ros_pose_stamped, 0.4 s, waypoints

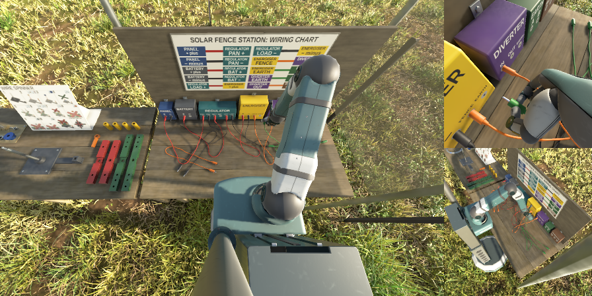R 582 -97 93, 39 52 -76, 11 -85 -52, 1, tips 19 35 105, 19 57 107, 7 45 63. Base. Head 0 64. Camera 2 173 896, 44 0 -90, 0 -100 0
pose: {position: {x: 0.5822, y: -0.0968, z: 0.0932}, orientation: {x: -0.938, y: 0.004, z: -0.209, w: 0.276}}
gripper: {position: 0.0006}
thumb: {thumb_x: 0.0188, thumb_y: 0.0353, thumb_z: 0.1053}
index: {index_x: 0.0185, index_y: 0.0568, index_z: 0.1073}
middle: {middle_x: 0.0065, middle_y: 0.0448, middle_z: 0.0627}
base: {forward: 0.0000, left: 0.0000, turn_left: 0.000}
head: {pan: 0.001, tilt: 1.116}

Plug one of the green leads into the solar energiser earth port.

pose: {position: {x: 0.6157, y: -0.0804, z: 0.0686}, orientation: {x: -0.929, y: 0.064, z: -0.210, w: 0.298}}
gripper: {position: 0.0000}
thumb: {thumb_x: 0.0211, thumb_y: 0.0559, thumb_z: 0.0915}
index: {index_x: 0.0238, index_y: 0.0360, index_z: 0.0924}
middle: {middle_x: 0.0066, middle_y: 0.0446, middle_z: 0.0628}
base: {forward: 0.0007, left: 0.0000, turn_left: 0.000}
